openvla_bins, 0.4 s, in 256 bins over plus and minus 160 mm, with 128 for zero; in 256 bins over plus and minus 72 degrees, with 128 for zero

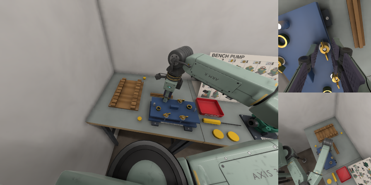R 158 28 539, 0 67 74, 47 -66 59, 27. Base. Camera 519, 0 -67 -74

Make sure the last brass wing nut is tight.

143 116 110 128 122 121 57 128 128 128
